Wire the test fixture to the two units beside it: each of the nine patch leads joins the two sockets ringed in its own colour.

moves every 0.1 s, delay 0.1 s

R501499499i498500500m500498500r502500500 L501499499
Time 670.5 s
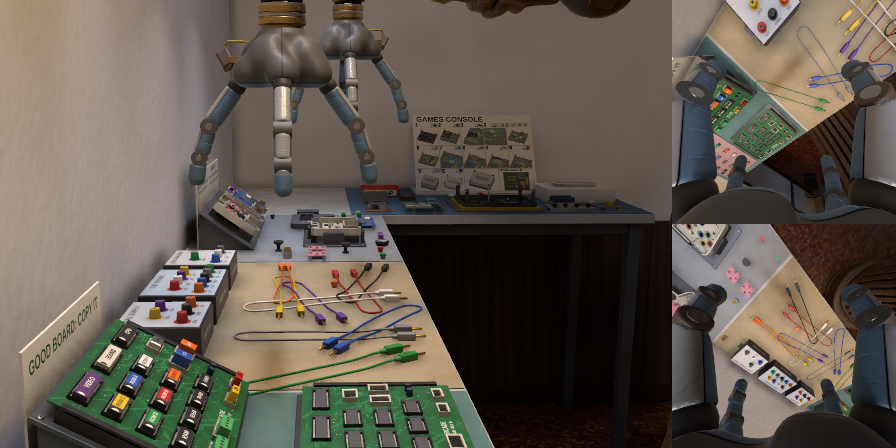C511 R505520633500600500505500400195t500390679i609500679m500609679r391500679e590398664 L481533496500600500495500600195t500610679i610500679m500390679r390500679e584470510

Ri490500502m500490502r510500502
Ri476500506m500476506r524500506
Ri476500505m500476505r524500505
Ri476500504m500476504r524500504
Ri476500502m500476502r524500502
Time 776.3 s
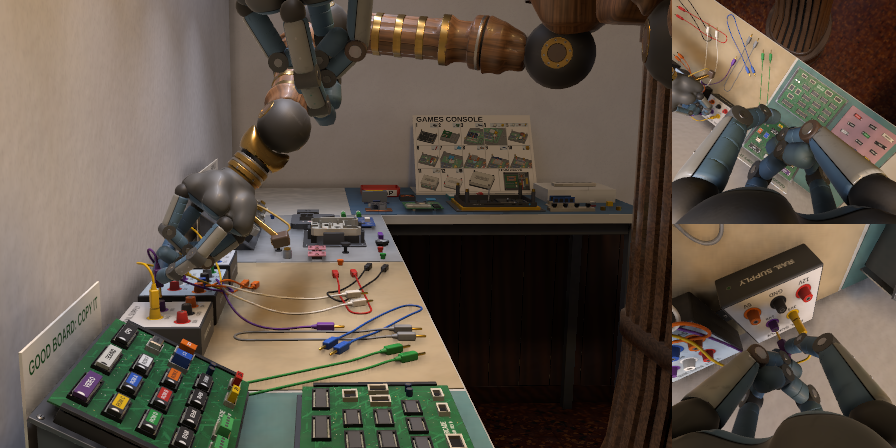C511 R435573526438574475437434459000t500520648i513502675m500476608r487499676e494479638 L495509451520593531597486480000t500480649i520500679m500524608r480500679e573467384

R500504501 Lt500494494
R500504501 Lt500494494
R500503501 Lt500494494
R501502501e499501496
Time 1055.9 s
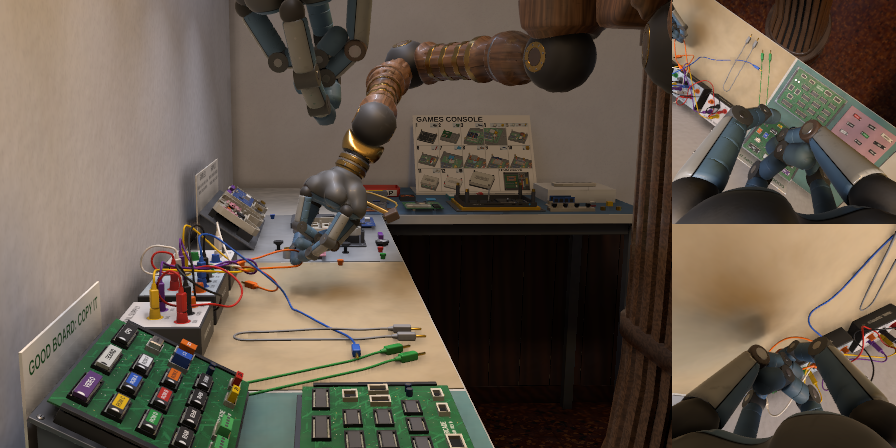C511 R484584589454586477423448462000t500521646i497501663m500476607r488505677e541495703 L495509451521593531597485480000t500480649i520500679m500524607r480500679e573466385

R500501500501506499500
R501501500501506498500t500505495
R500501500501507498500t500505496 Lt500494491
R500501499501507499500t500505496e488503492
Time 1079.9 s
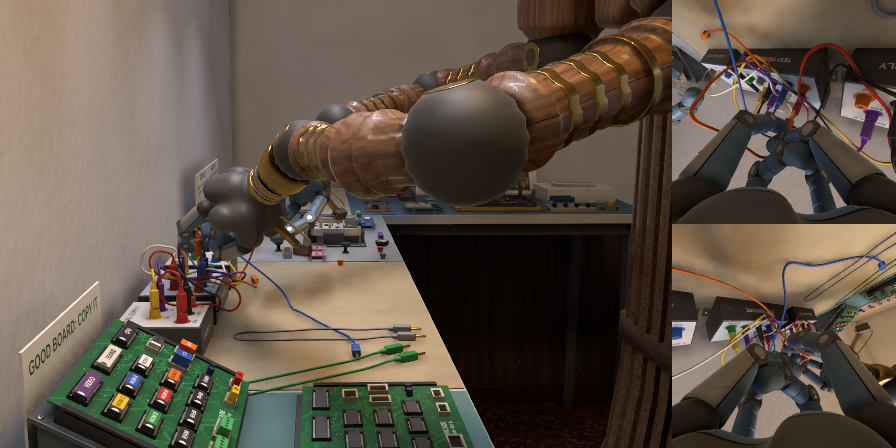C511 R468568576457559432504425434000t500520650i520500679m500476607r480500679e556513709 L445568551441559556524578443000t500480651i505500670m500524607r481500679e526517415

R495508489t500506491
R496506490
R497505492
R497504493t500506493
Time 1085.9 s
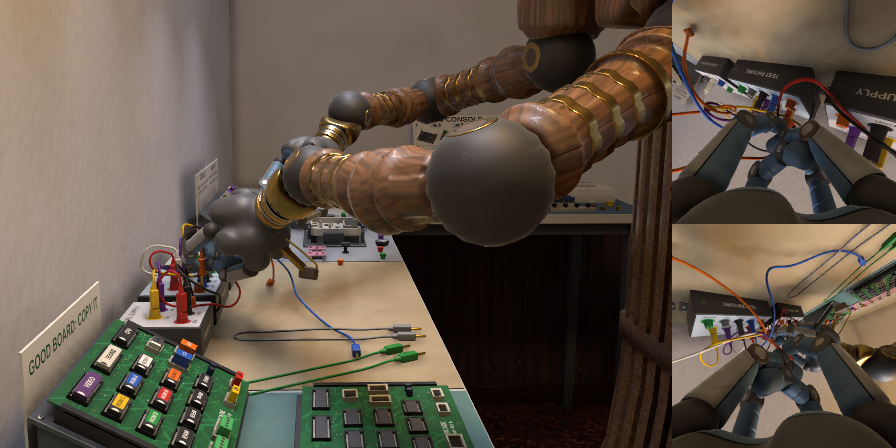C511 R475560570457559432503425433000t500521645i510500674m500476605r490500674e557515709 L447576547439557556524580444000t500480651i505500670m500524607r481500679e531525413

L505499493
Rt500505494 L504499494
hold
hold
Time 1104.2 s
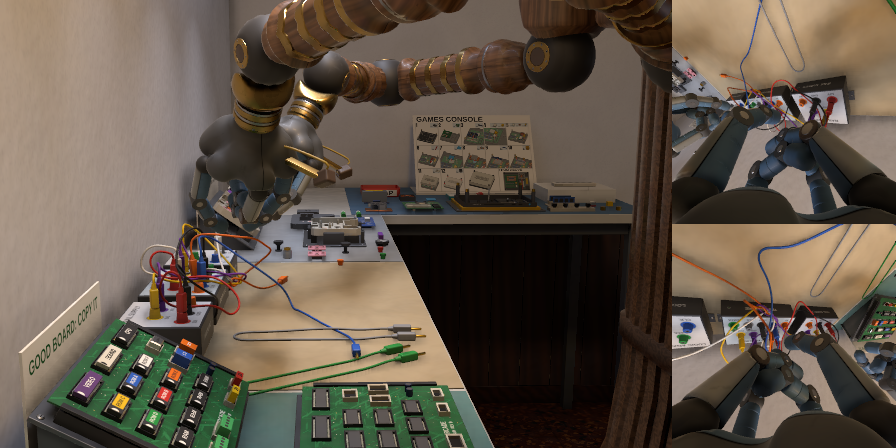C511 R463558568459584464459448425000t500521645i515500679m500477605r485500679e527502691 L463553519478582553531557424000t500479647i520500679m500524606r480500679e541475400

R488500499506511489500t500504494 Lt500494494
R487500499506511489500t500504494 Lt500495495
R487501500505511488500 Lt500495495
R487501500503510489500t500505493e482489479 Lt500495495
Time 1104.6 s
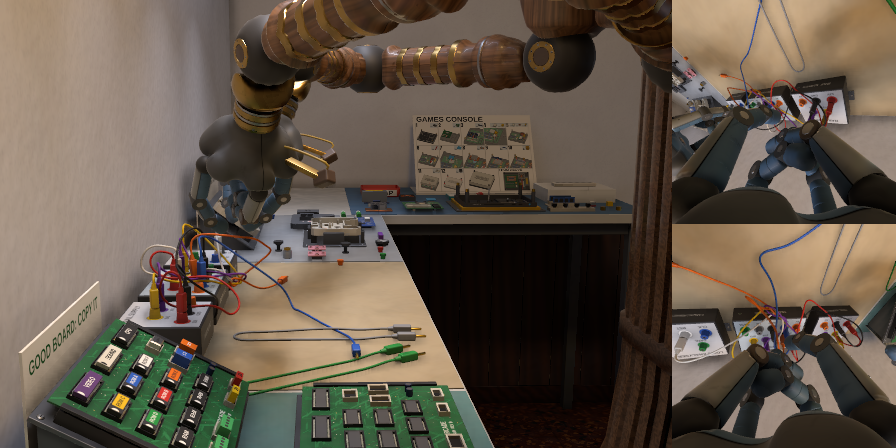C511 R458559568469592477441462429000t500521645i515500679m500476604r485500679e518497683 L463553519478582553531557424000t500480649i520500679m500525606r480500679e541475400

R489501500502509491500t500505493e485492481
R492501500502507493500t500505494 Lt500494492
R495501500501504495500t500505495 Lt500494491
hold
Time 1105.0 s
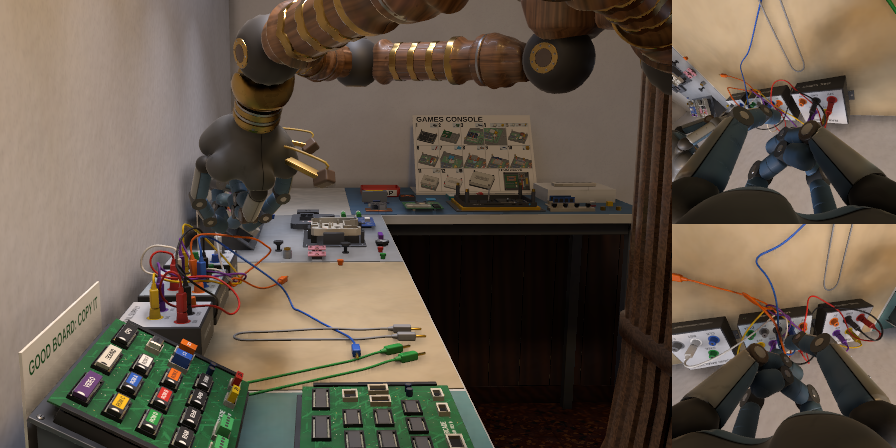C511 R453560568480596483428474436000t500521645i515500679m500476604r485500679e511494675 L463553519478582553531558424000t500480648i520500679m500524606r480500679e541475400

R500499500500501500500t500504494 Lt500494493
Rt500504495
R501499501500500500500 Lt500494494
Rt500504494 Lt500495495
Rt500504494 Lt500495495
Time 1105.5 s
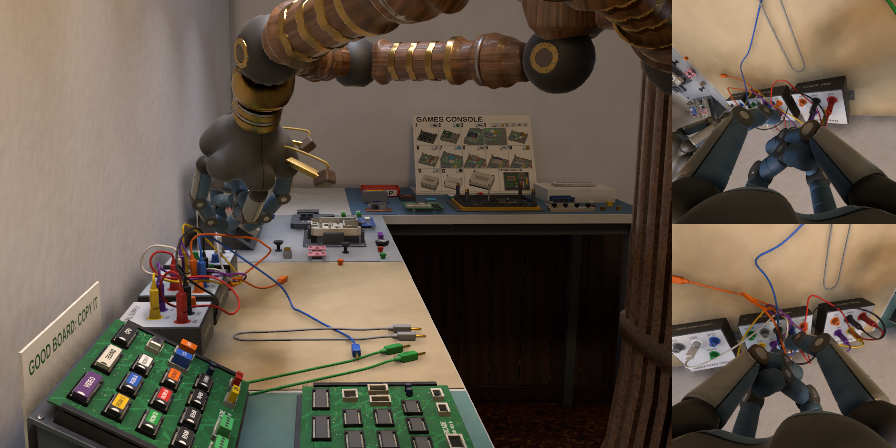C511 R453560568480597483427474437000t500521645i515500679m500476604r485500679e511494675 L463553519478582553531558425000t500480649i520500679m500525606r480500679e541475400

Lt500495495
Rt500505493
R501500501t500505494 Lt500494492
Lt500494491
Rt500505495
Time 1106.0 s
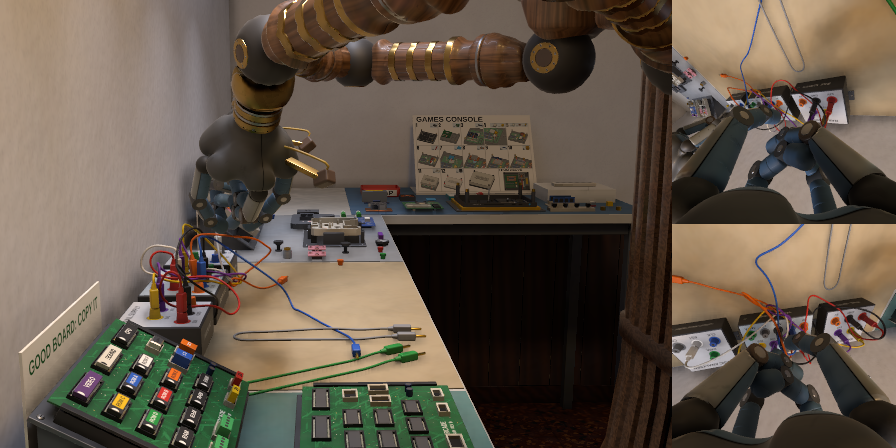C511 R453560568480597483427474437000t500521646i515500679m500476603r485500679e511494675 L463553519478582553531558425000t500480648i520500679m500524606r480500679e541475400

Lt500494493
Rt500504494
R501500500t500503495m500499503 Lt500494494
R500507500500502500500 Lt500495495
R500514500500504500500t500504494 Lt500495495
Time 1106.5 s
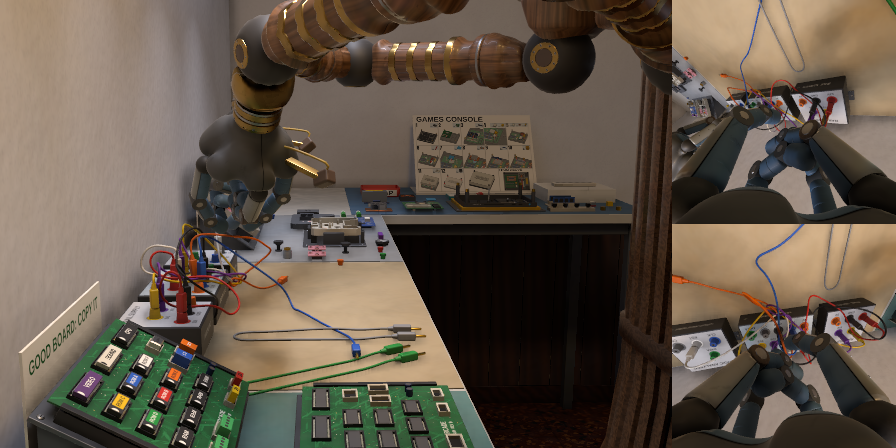C511 R453561568480597483427474437000t500521645i515500679m500476604r485500679e511495675 L463553519478582553531558425000t500480648i520500679m500525606r480500679e541475400

R499515499500505500500 Lt500495495
R499513499500504500500
Rt500505493 Lt500494492
R502502500500501501500t500505494 Lt500494491
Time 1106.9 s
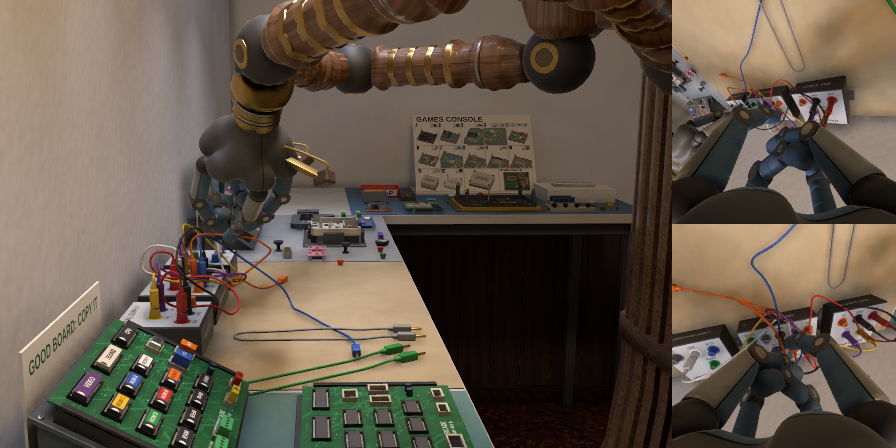C511 R452567568480597484423474441000t500521645i515500679m500476604r485500679e511498674 L463553519478582553531558424000t500480649i520500679m500524606r480500679e541475400

hold
Rt500505495 Lt500494493
Ri493500496r507500497
Rt500504494i492500495r508500495 Lt500494494
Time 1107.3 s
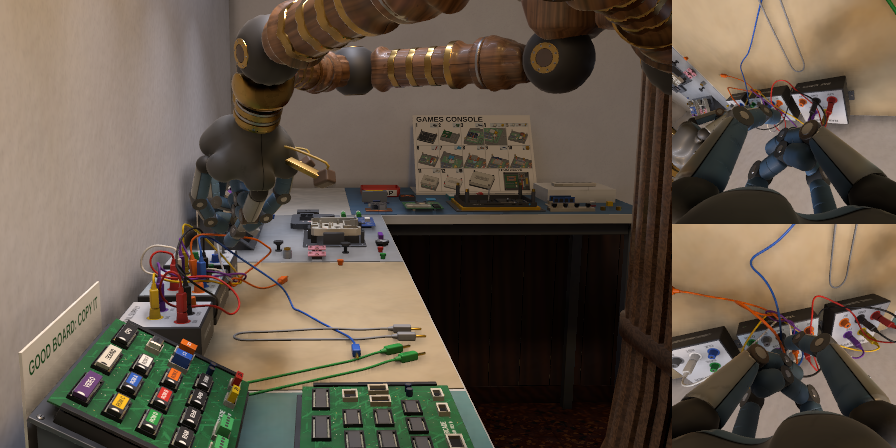C511 R452568568479597485423474442000t500521645i515500679m500476604r485500679e511498674 L463553519478582553531558424000t500480647i520500679m500524606r480500679e541475400

Rt500503495i492500495r508500495 Lt500495495
Rt500504495i492501495r508500495 Lt500495495
Rt500504494i492501495r508500495 Lt500495495
hold
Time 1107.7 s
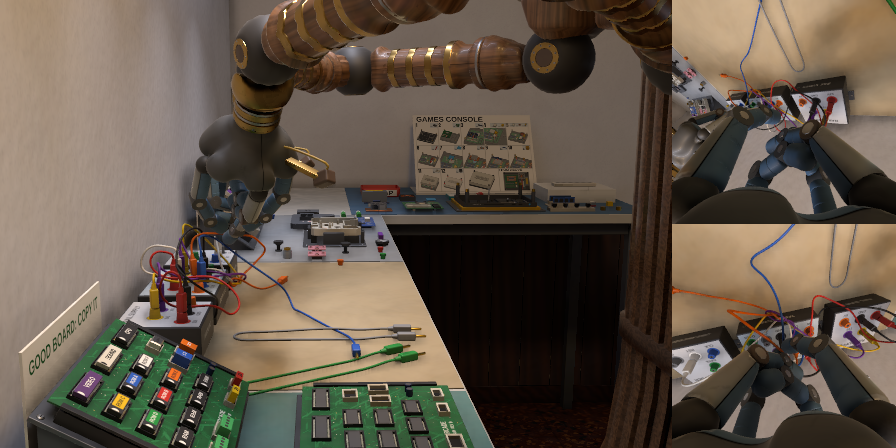C511 R452568568479597485423474442000t500521645i509499675m500476604r491500675e511498674 L463553519478582553531558425000t500480649i520500679m500524606r480500679e541475400

Rr508500495 Lt500494492
Rt500505493i492500495 Lt500494491
Rt500505494
Rt500505495 Lt500494493
Rt500505495
Lt500494494
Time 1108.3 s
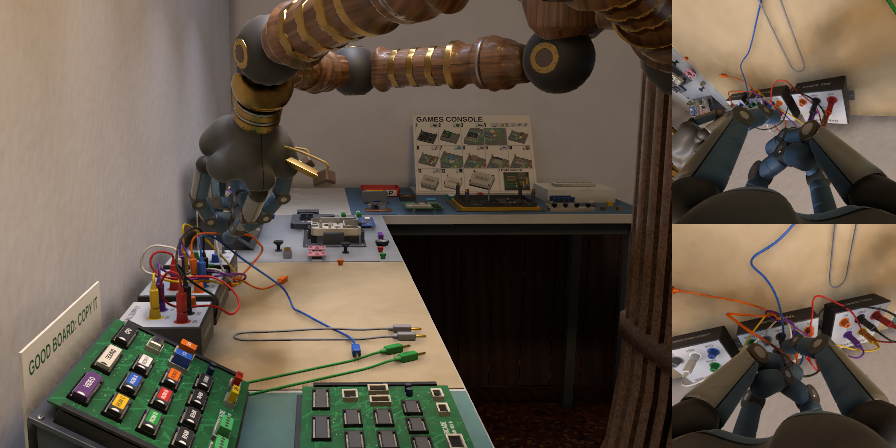C511 R452568568479597485423474442000t500521645i508500675m500476604r491500675e511498674 L463553519478582553531558425000t500479648i520500679m500524606r480500679e541475400

Rt500504495 Lt500495495
R500498500 Lt500495495
R499491499499499500500 Lt500495495
R497483499499498501500e499491499
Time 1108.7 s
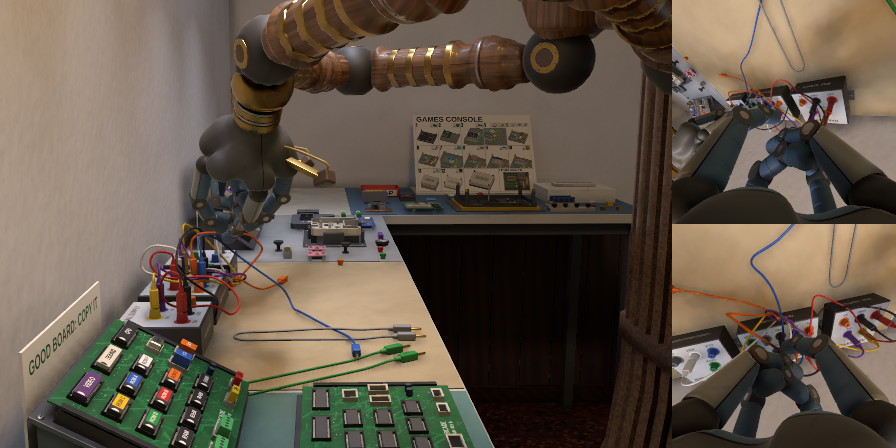C511 R452566568479596484423473442000t500521645i508499675m500477604r491500675e511498674 L463553519478582553531558425000t500480649i520500679m500524606r480500679e541475400

R496478499499498502500e500489501 Lt500494492
R496476498498498503500t500504494r508500495e500490501 Lt500494491
R495475499498498503500
R495475499498498503500t500505493 Lt500494493
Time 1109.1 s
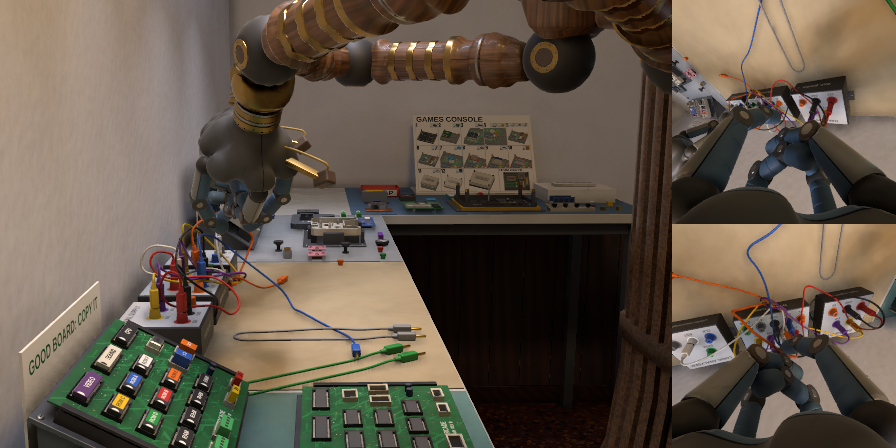C511 R450557567476595481426470440000t500521646i508499675m500476604r491500675e511494674 L463553519478582553531558425000t500480647i520500679m500524606r480500679e541475400

R497475500497497503500t500505494
R498475501497497504500 Lt500494494
R499474502496497504500t500504494e505494506 Lt500495495
R501474502496496503500t500504495e505494506 Lt500495495
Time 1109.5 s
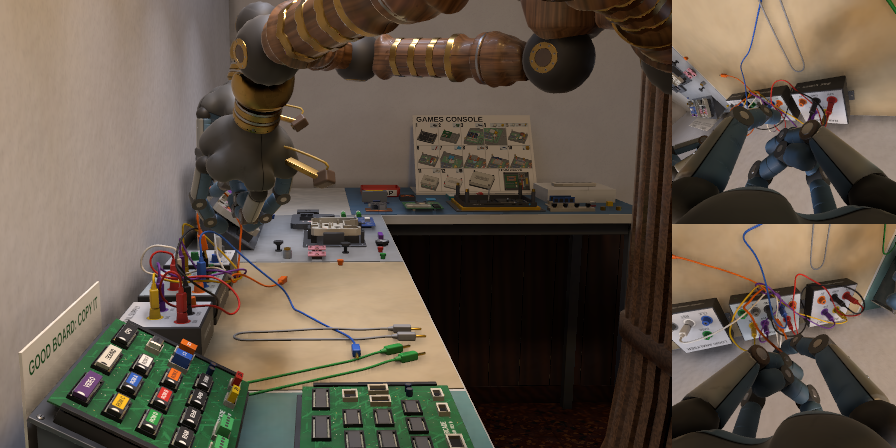C511 R448545567472593475431463438000t500522645i508499675m500477604r491500675e513490677 L463553519478582553531558425000t500480649i520500679m500525606r480500679e541475400

R502476503497496503500e505496506 Lt500495495
R503480502497496503500t500504494e505499506
R503487502498497502500t500504494 Lt500494492
R501494501 Lt500494491
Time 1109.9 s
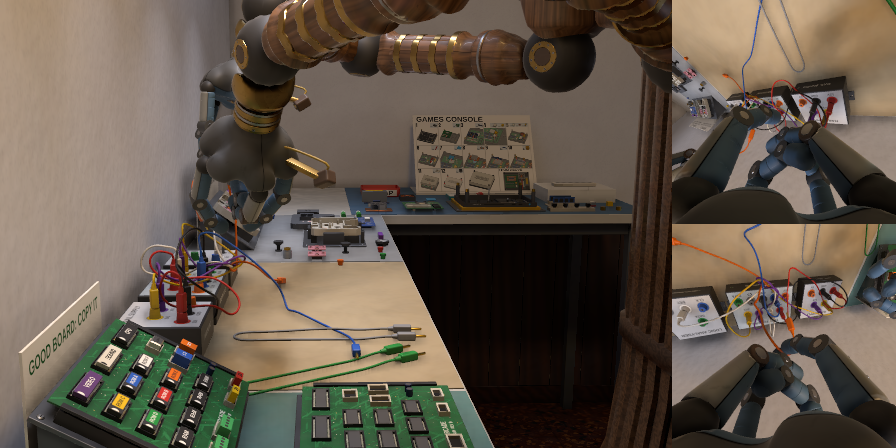C511 R448536568470591470436458436000t500521645i508499675m500476604r491500675e516488681 L463553519478582553531558425000t500480649i520500679m500524606r480500679e541475400

R501498500t500505493
Rt500505494 Lt500494493
Rt500505495
Lt500494494
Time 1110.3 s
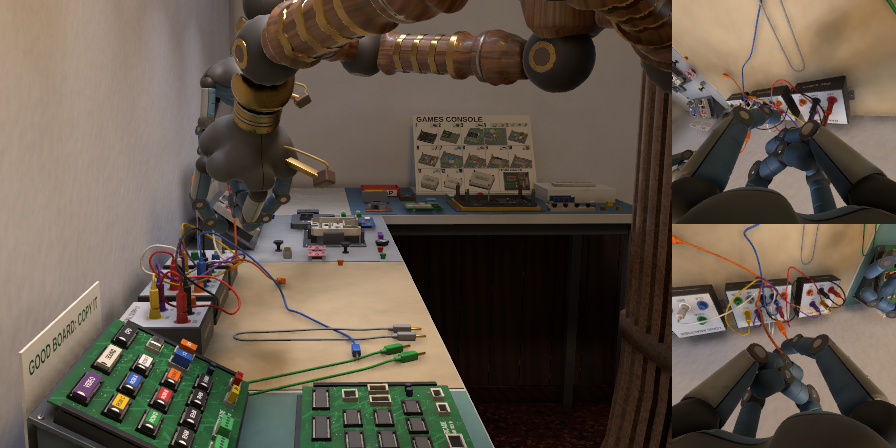C511 R448536567470591470436458436000t500521646i508499675m500476603r491500675e516488681 L463553519478582553531558425000t500480648i520500679m500525606r480500679e541475400

Lt500495495
Rt500504495 Lt500495495
Lt500495495
hold
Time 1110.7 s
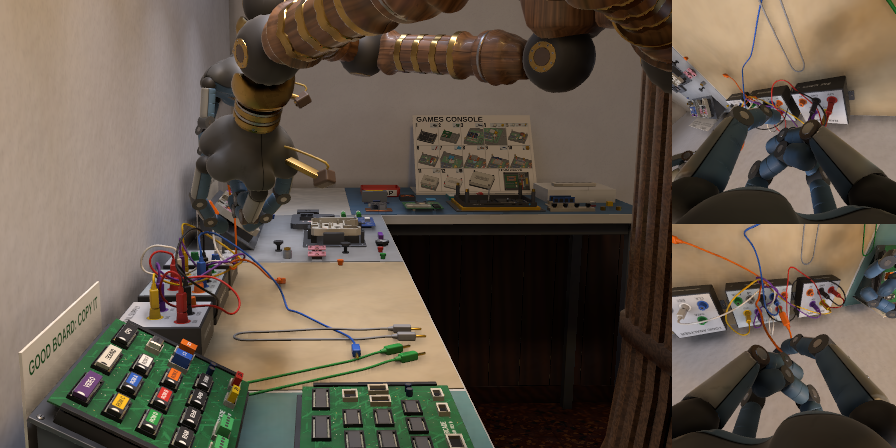C511 R448536568470591470436458436000t500522646i508499675m500477604r491500675e516488681 L463553519478582553531558424000t500480649i520500679m500524606r480500679e541475400

Lt500494492
Lt500494491
Rt500504494
Lt500494493
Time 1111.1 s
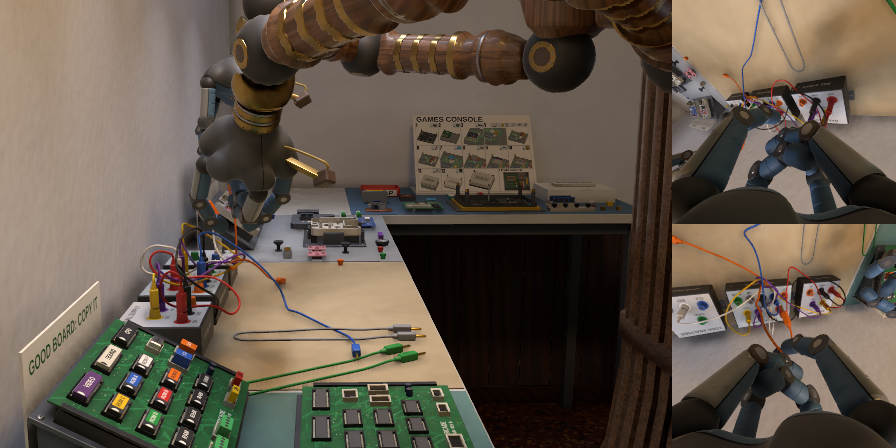C511 R448536568470591470436458436000t500521646i508499675m500476604r491500675e516488681 L463553519478582553531558424000t500480647i520500679m500524606r480500679e541475400

Rt500505494
Lt500494494
Rt500505494 Lt500495495
Rt500504495 Lt500495495
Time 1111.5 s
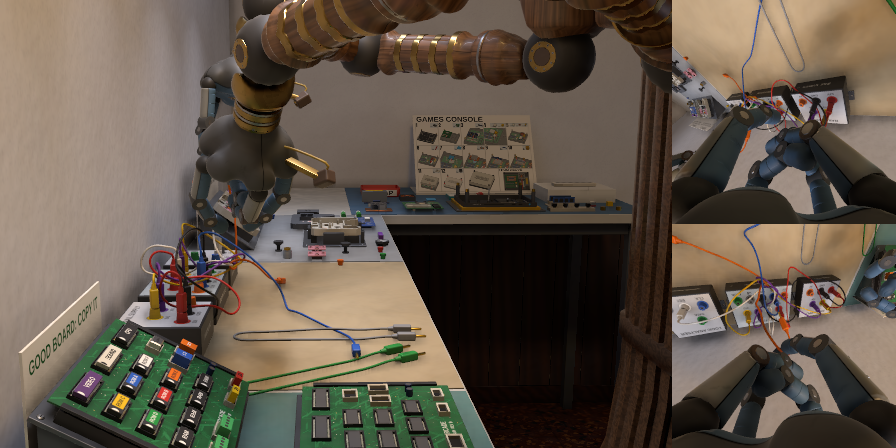C511 R448536568470591470436458436000t500522646i508499675m500477604r491500675e516488681 L463553519478582553531558424000t500480649i520500679m500525606r480500679e541475400

Lt500495495
hold
Lt500494492
Lt500494491
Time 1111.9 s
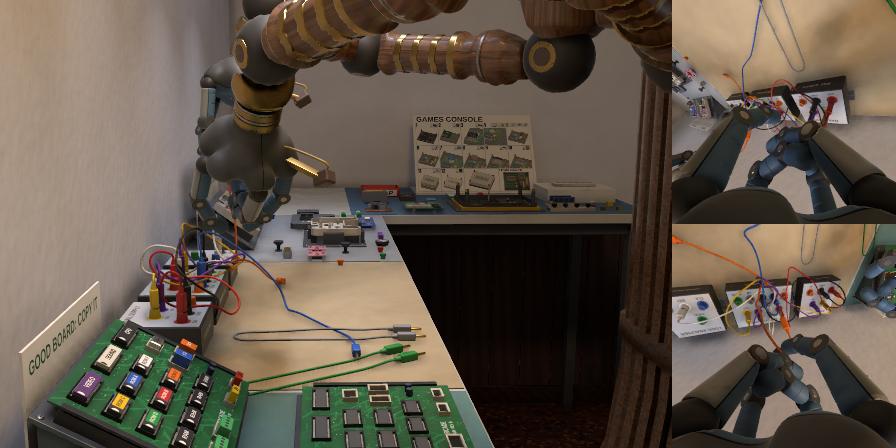C511 R448536568470591470436458436000t500521646i508499675m500476604r491500675e516488681 L463553519478582553531558424000t500480649i520500679m500524606r480500679e541475400

Rt500504494
Lt500494493
Rt500505494
Lt500494494
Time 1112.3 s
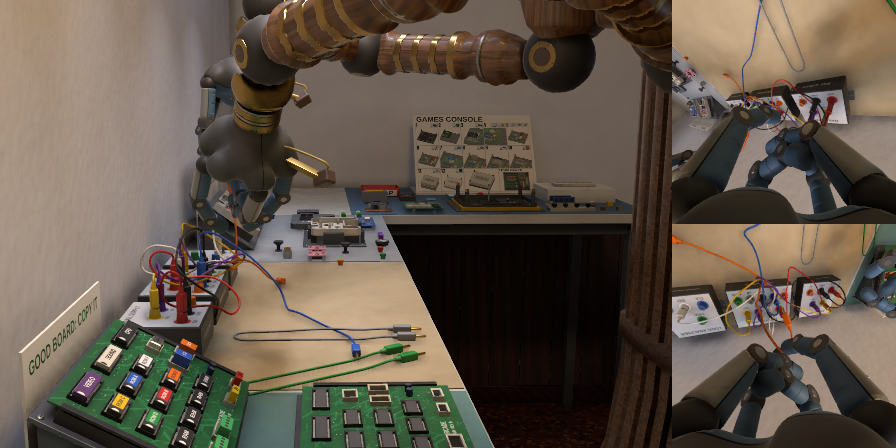C511 R448536568470591470436458436000t500521646i508499675m500476604r491500675e516488681 L463553519478582553531558424000t500480648i520500679m500525606r480500679e541475400

Rt500505494 Lt500495495
Rt500504495 Lt500495495
Rt500503495 Lt500495495
hold
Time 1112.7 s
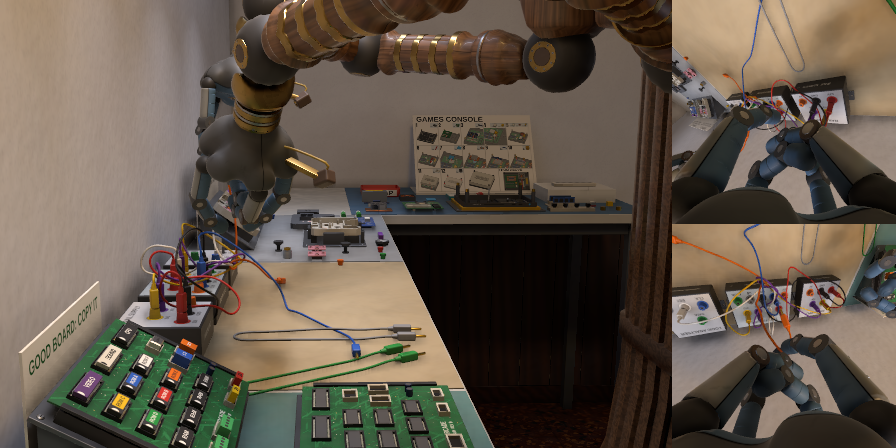C511 R448536568470591470436458436000t500522646i508499675m500477604r491500675e516488681 L463553519478582553531558424000t500480649i520500679m500524606r480500679e541475400

Rt500504495 Lt500494492
Rt500504494 Lt500494491
Rt500505494
Lt500494493
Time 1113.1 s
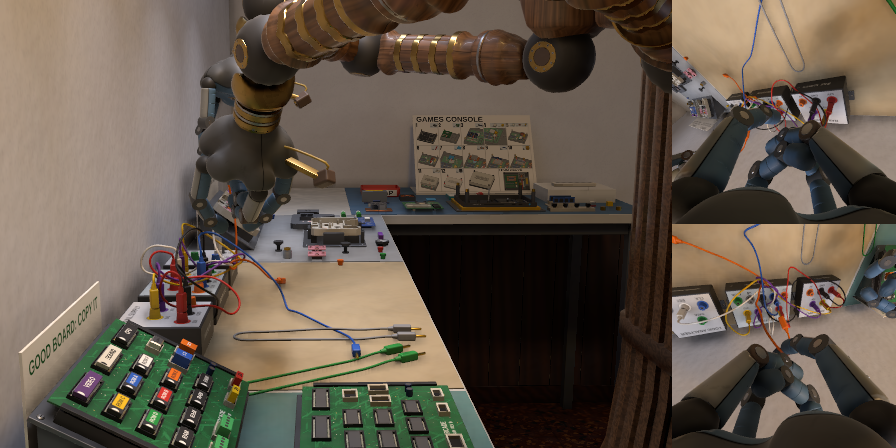C511 R448536568470591470436458436000t500521645i508499675m500476604r491500675e516488681 L463553519478582553531558424000t500480647i520500679m500524606r480500679e541475400

hold
Rt500505494 Lt500494494
Rt500505495 Lt500495495
Rt500505494 Lt500495495
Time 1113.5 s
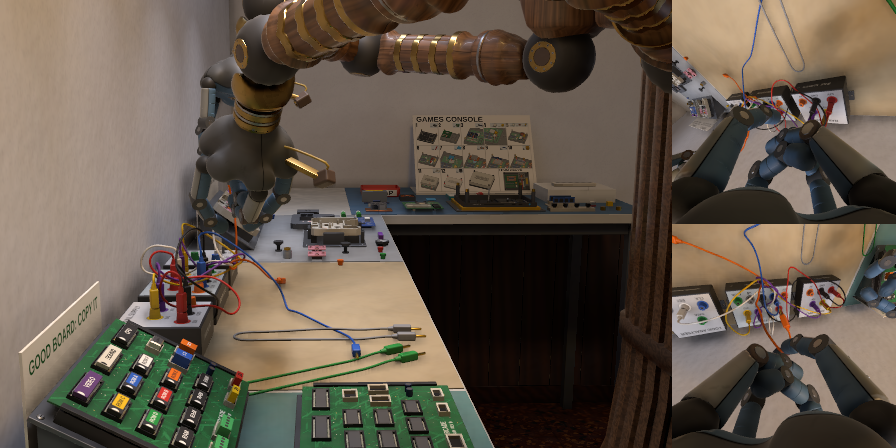C511 R448536568470591470436458436000t500521646i508499675m500476604r491500675e516488681 L463553519478582553531558424000t500480649i520500679m500525606r480500679e541475400

Rt500504495 Lt500495495
Rt500503496m500499503
Rt500503495 Lt500494492
Rt500504495 Lt500494491
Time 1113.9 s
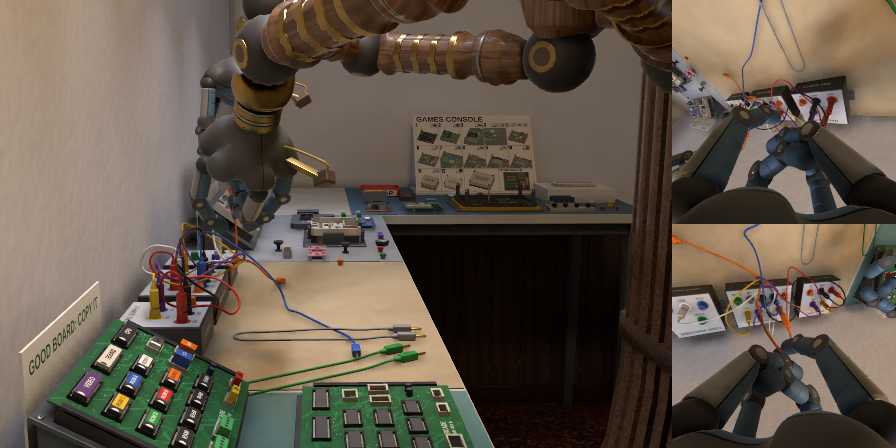C511 R448536568470591470436458436000t500521646i508499675m500477604r491500675e516488681 L463553519478582553531558424000t500480649i520500679m500524606r480500679e541475400

Rt500504494
Lt500494493
hold
R502499499499498501500t500505494 Lt500494494
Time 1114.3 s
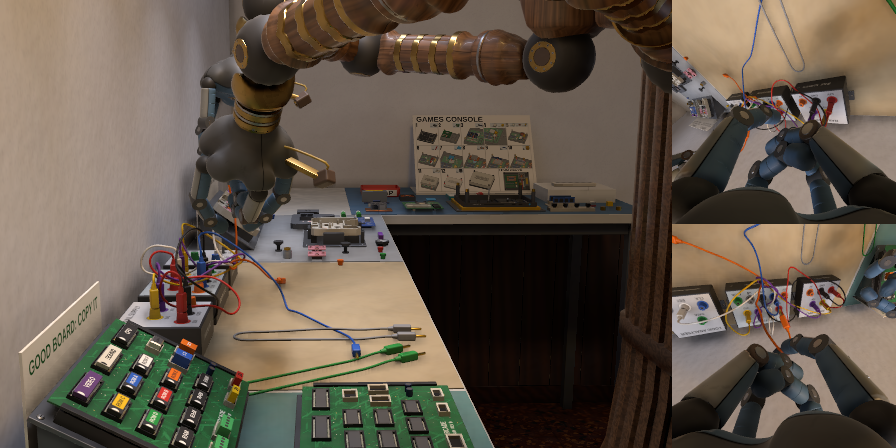C511 R448536568470591470436458436000t500521645i508499675m500476604r491500675e516488681 L463553519478582553531558424000t500480648i520500679m500524606r480500679e541475400

R504499498498494502500 Lt500495495
R506499498497492503500t500505495 Lt500495495
R506499497496491503500t500505494 Lt500495495
R507499496495490504500t500504495
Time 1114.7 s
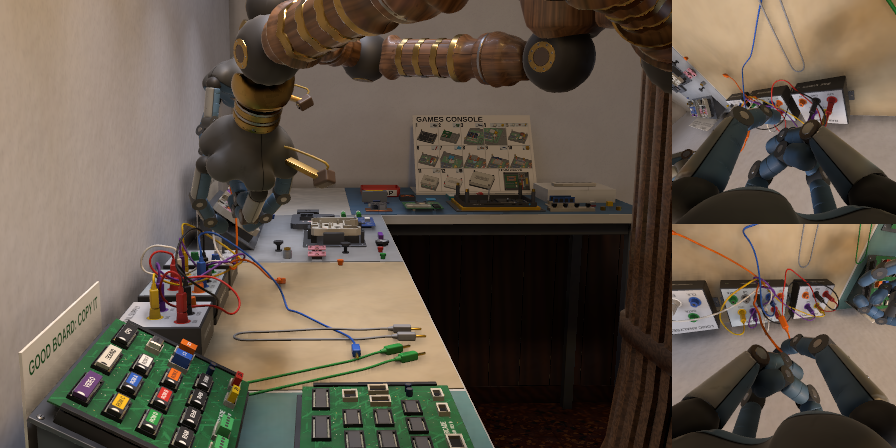C511 R450536566470588464443453432000t500522646i508499675m500477604r491500675e517491682 L463553519478582553531558425000t500480649i520500679m500524606r480500679e541475400

R507500496495490504500t500503495 Lt500494492
R506500495495490503500e505515505 Lt500494491
R506500495495490503500t500504495
R506500496495490503500t500504494 Lt500494493
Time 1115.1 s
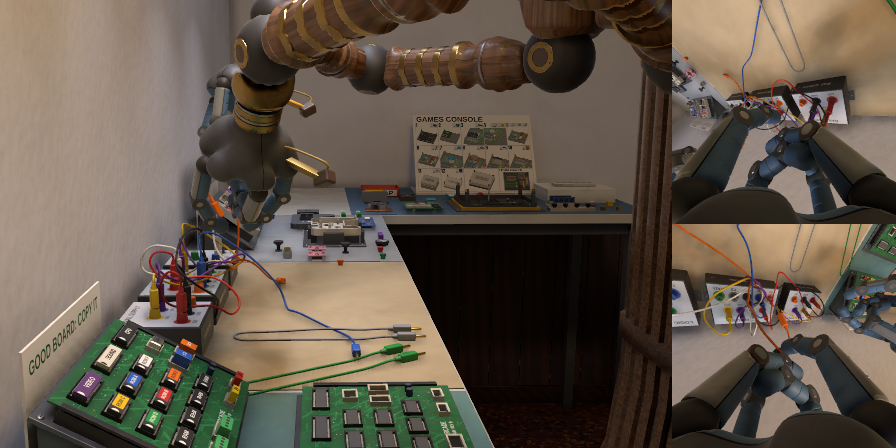C511 R452536564472584454457446428000t500521645i508499675m500476604r491500675e521497686 L463553519478582553531558424000t500480647i520500679m500524606r480500679e541475400

R507500496495491502500
R507500495495491502500t500505494 Lt500494494
R506500495494490502500t500505494 Lt500495495
R505500495494490502500 Lt500495495
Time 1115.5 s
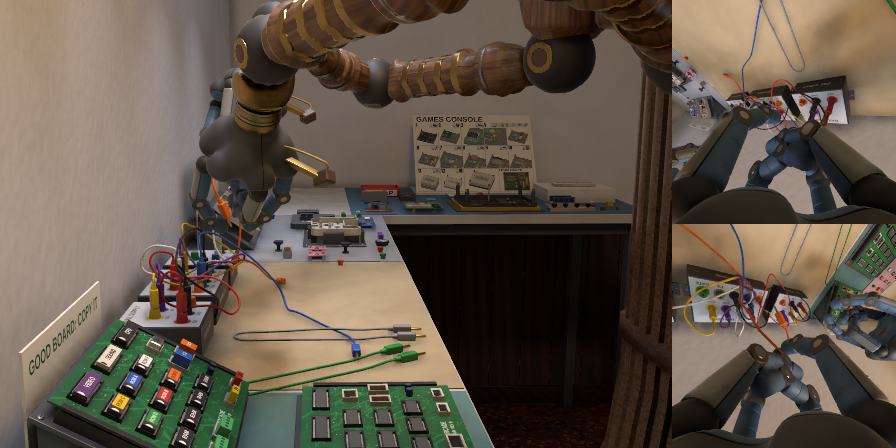C511 R455536561477578442472438427000t500521646i508499675m500476603r491500675e524507688 L463553519478582553531558424000t500480649i520500679m500525606r480500679e541475400

R506501495494490502500t500505495 Lt500495495
R506501495494490502500t500505494e502517497
R506501495494490501500t500504495 Lt500494492
R506501494494490501500t500503496 Lt500494491
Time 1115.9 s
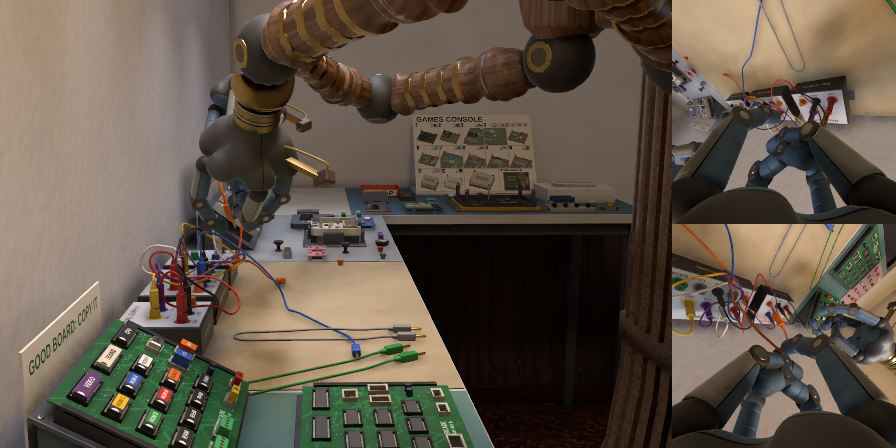C511 R457537558485572432484431430000t500522646i508499675m500477604r491500675e526515688 L463553519478582553531557424000t500480649i520500679m500524606r480500679e541475400

R506501494494491501500t500503495
R506501494495491501500t500504495 Lt500494493
R506502494494490501500
R505502494494491500500t500504494 Lt500494494
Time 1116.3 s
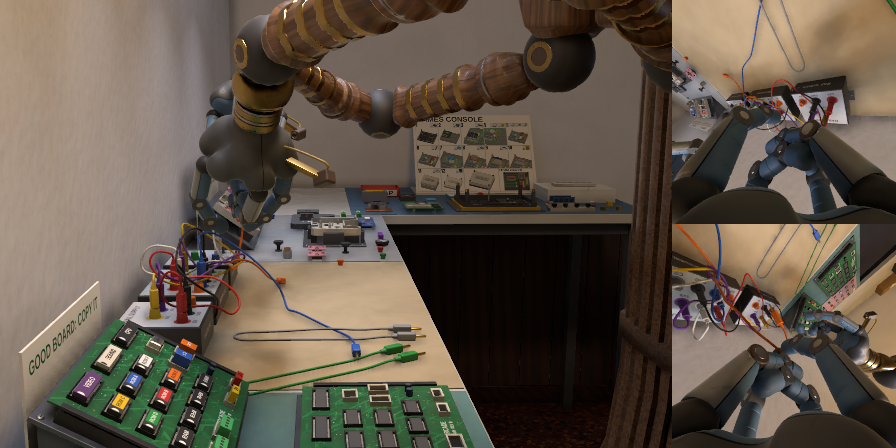C511 R460537555494566425496425434000t500521646i508499675m500476604r491500675e526524685 L463553519478582553531558424000t500480648i520500679m500524606r480500679e541475400

R504501495495492500500 Lt500495495
R504500496497494500500t500505494 Lt500495495
Lt500495495
Rt500505495
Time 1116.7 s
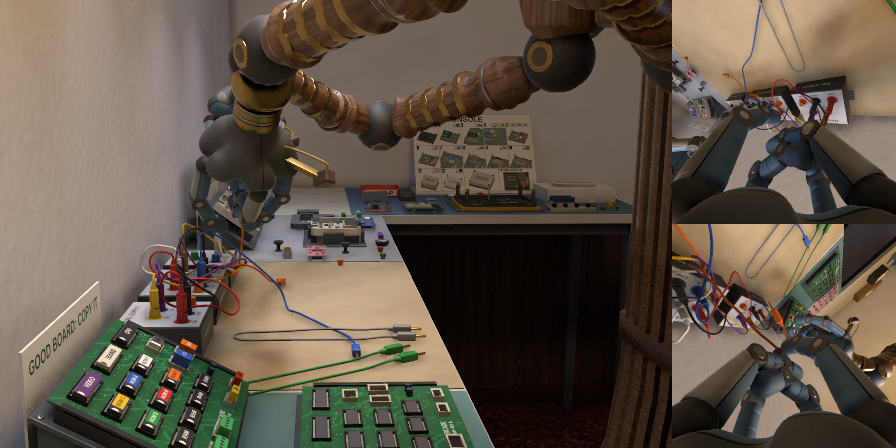C511 R461538554501562421501421438000t500521646i508499675m500476603r491500675e526528683 L463553519478582553531557424000t500480649i520500679m500524606r480500679e541475400

Lt500494492
Rt500504495 Lt500494491
R501500500t500503496
Rt500503495 Lt500494493
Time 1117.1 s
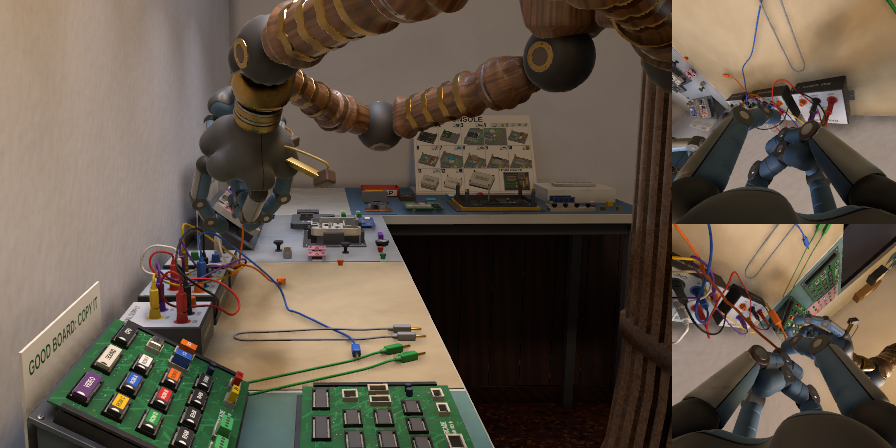C511 R461538554501562422501421438000t500522646i508499675m500477604r491500675e526528683 L463553519478582553531558424000t500480647i520500679m500524606r480500679e541475400

hold
Rt500504494 Lt500494494
Lt500495495
Rt500505494 Lt500495495
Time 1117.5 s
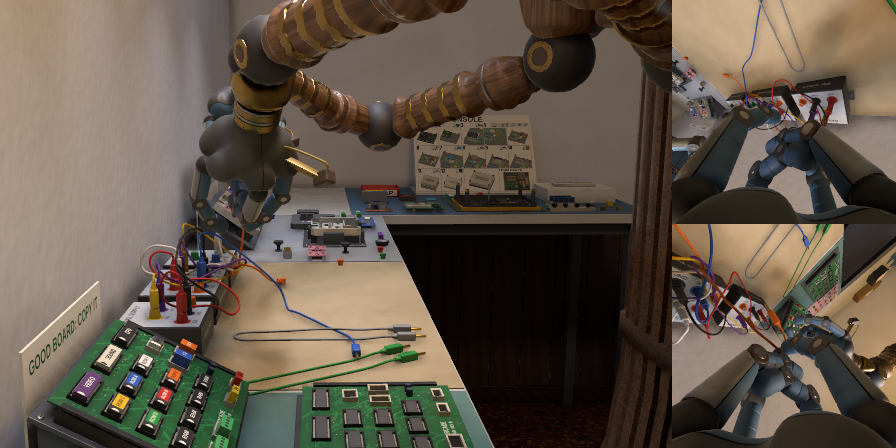C511 R461538554501562422501422438000t500521645i508499675m500476604r491500675e526528683 L463553519478582553531558424000t500480649i520500679m500525606r480500679e541475400

Lt500495495
hold
Rt500505495 Lt500494492
Rt500505494 Lt500494491
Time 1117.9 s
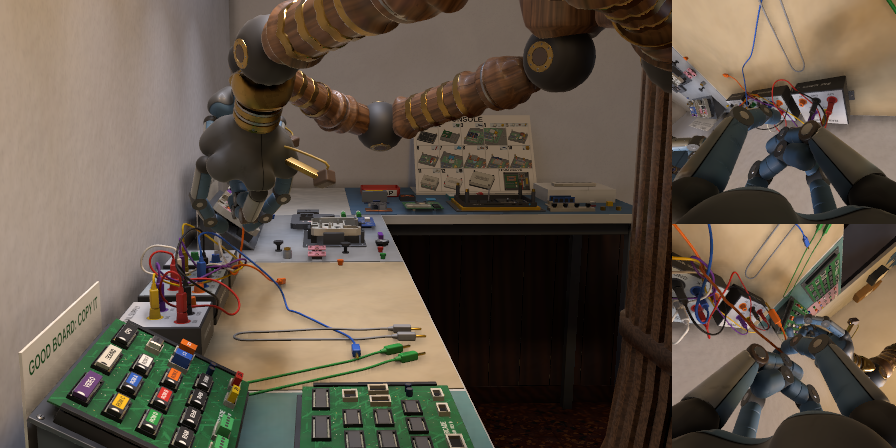C511 R461538554501562422501422438000t500521646i508499675m500476604r491500675e526528683 L463553519478582553531558424000t500480649i520500679m500524606r480500679e541475400

Rt500504495
Rt500503496 Lt500494493
Rt500503495 L501498503504501499500
L502498507509502498500t500494494
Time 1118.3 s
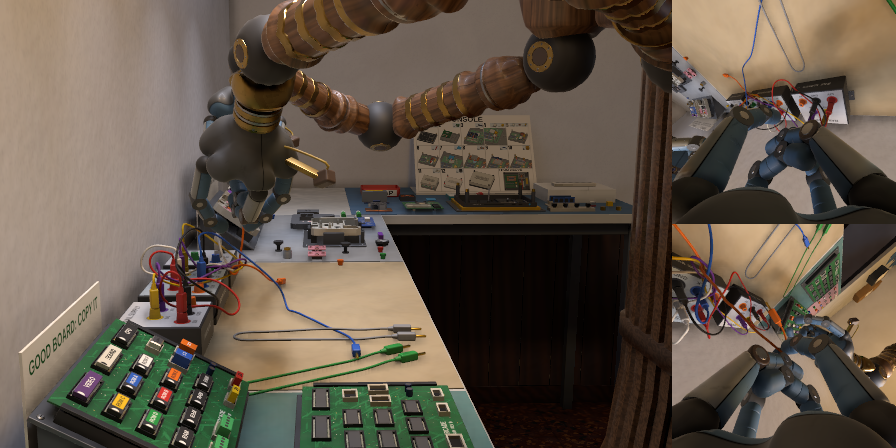C511 R461538554501562421501421438000t500521646i508499675m500477604r491500675e526528683 L463553520479581555531559426000t500480648i520500679m500524606r480500679e541477400

Rt500504494 L502499509513504498500t500495495
L501498511515505498500t500495495
Rt500505494 L501498514517506498500t500495495e503557498
L502498516518507499500e503561502
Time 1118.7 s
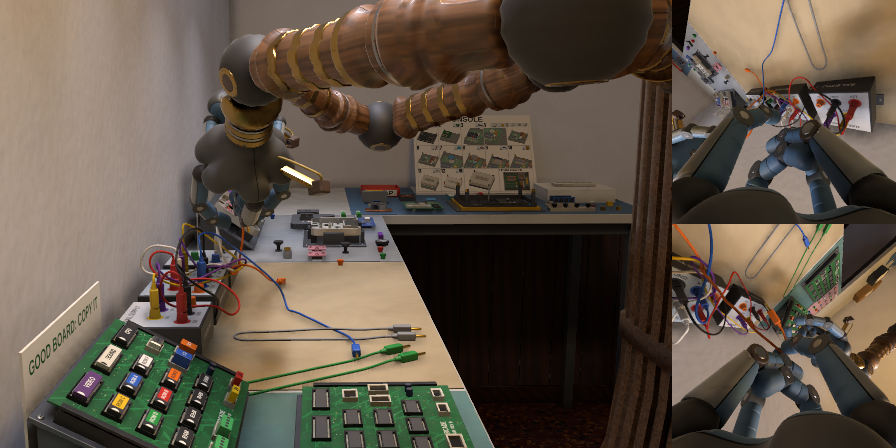C511 R461538554501562422501422438000t500521645i508499675m500476604r491500675e526528683 L463552524485570570529571436000t500480649i520500679m500524606r480500679e543492397

L502499517517507499500t500494492e501561507
Rt500505495e498500499 L501500518517508499500t500494491e499561513
Rt500505494 L500502522515507500500e495552518
Rt500504495 L501507527511505501500t500494493e492542520
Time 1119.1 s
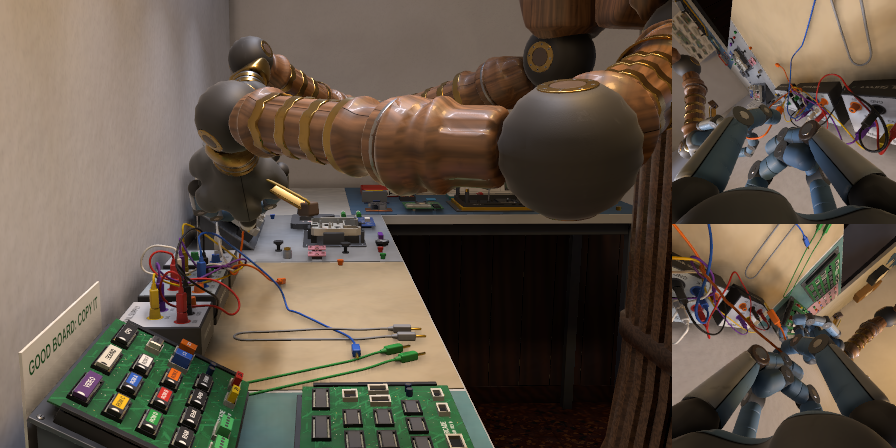C511 R461538553501562422501422438000t500522646i508499675m500477604r491500675e526528683 L464551534496547588524586455000t500480647i520500679m500524606r480500679e543522401

Rt500503496 L502509526506503501500e489526518
Rt500503495 L501508521t500494494e490512513
L501505513t500495495e493504508
Rt500504494 Lt500495495
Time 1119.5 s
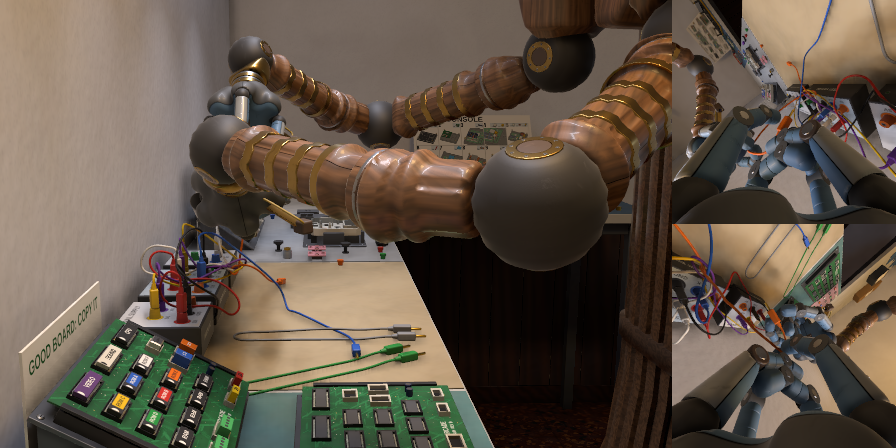C511 R461538554501562422501422438000t500521645i508499675m500476604r491500675e526528683 L464555543499542591522588459000t500480649i520500679m500525606r480500679e540529407

Lt500495495
Rt500505494
L501499500t500494492
Lt500494491
